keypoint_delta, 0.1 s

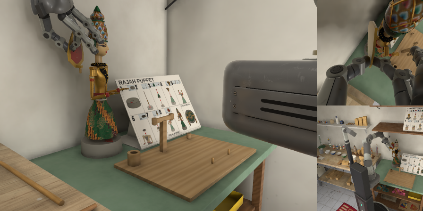R -287 -44 797, 13 85 52, 99 -5 -16, 0, tips 0 -10 175, 30 95 176, 0 11 177, -30 94 177. Base. Camera 347, 0 19 98, 100 0 0

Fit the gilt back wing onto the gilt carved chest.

R493500510t500519490i500500500m500471484r500500500
